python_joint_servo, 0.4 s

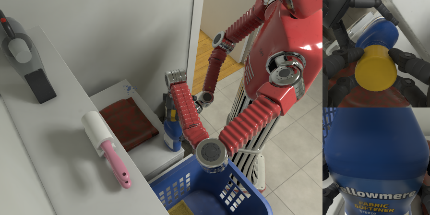R joints 32 10 -93 81 -67 -28 -163, 400 218 980, 58 80 -18, 81 -59 0, 98, tips 18 -58 147, 18 56 147, -18 53 147, -18 -53 147. L joints 63 52 -71 121 -106 96 159, 403 221 1129, 0 0 -100, -6 100 0, 27, tips 19 21 146, 18 -22 146, -18 -23 146, -18 22 146. Torso joints 674. Camera 324 933 2184, 11 -57 -81, -98 -18 -1
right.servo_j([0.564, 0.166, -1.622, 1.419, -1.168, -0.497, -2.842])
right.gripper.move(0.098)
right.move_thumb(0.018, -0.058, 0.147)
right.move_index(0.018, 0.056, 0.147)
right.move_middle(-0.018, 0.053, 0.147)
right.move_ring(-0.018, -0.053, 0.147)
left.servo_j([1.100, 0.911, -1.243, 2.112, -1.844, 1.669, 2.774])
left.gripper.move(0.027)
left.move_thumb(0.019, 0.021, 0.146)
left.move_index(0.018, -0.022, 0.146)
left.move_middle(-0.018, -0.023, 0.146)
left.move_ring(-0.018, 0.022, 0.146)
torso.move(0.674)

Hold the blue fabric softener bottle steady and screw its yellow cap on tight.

right.servo_j([0.564, 0.164, -1.622, 1.418, -1.167, -0.497, -2.842])
right.gripper.move(0.083)
right.move_thumb(0.018, -0.026, 0.145)
right.move_index(0.018, 0.008, 0.140)
right.move_middle(-0.018, 0.007, 0.139)
right.move_ring(-0.018, -0.007, 0.139)
left.servo_j([1.089, 0.913, -1.248, 2.108, -1.857, 1.658, 2.768])
left.gripper.move(0.013)
left.move_thumb(0.017, -0.005, 0.134)
left.move_index(0.020, 0.017, 0.125)
left.move_middle(-0.016, 0.016, 0.125)
left.move_ring(-0.016, -0.016, 0.126)
